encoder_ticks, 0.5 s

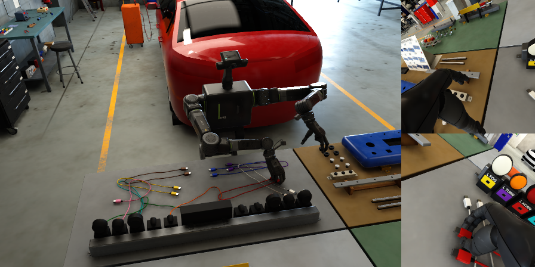R joints 77 -6 -93 82 -141 74 -94, 456 195 23, -2 13 -99, 98 19 0, 12, tips 15 33 124, 24 61 125, 7 61 125, -10 42 57, -22 41 52. L joints 123 75 -108 121 -113 87 -92, 441 370 215, 8 -11 -99, -77 -64 0, 96, tips 15 12 123, 24 -105 124, 6 -106 125, -10 -40 66, -21 -39 60. Torso joints 302. Base. Camera 1666 -402 1191, -83 12 -55, 16 99 -3
2924,1980,993,2978,447,2887,982,12,15,33,124,24,61,125,7,61,125,-10,42,57,-22,41,52,3451,2901,818,3430,761,3033,996,96,15,12,123,24,-105,124,6,-106,125,-10,-40,66,-21,-39,60,302,0,0,2048

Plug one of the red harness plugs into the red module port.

3042,2037,1045,3101,520,3070,1128,0,18,59,114,22,48,121,5,49,120,-10,42,57,-21,41,51,3451,2900,818,3430,761,3033,997,96,15,12,123,24,-106,124,6,-106,125,-10,-40,66,-21,-39,59,302,0,0,2048
